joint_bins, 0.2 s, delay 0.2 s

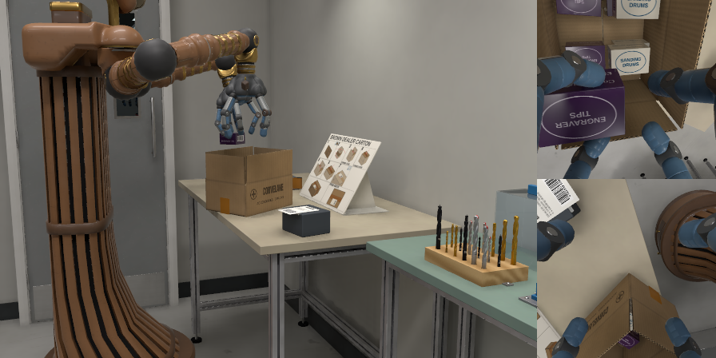R joints 79 95 -74 131 105 -99 -73, 479 -364 328, 0 0 -100, -61 80 0, 132, tips 0 -76 179, 75 0 179, 0 76 179, -75 0 179. L joints 31 104 -85 132 92 -76 -78, 490 -34 294, 17 -18 -97, 98 0 18, 65, tips 0 40 176, 45 5 177, -5 -44 177, -36 0 174. Torso joints 371. Base. Camera 285 -2208 467, 14 98 -16, 99 -14 0

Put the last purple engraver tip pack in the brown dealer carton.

128 128 128 128 128 128 128 173 128 128 128 128 128 128 128 128 128 128 128 128 122 116 109 128 105 133 135 65 128 128 128 128 128 128 128 128 128 128 128 128 129 128 128 128
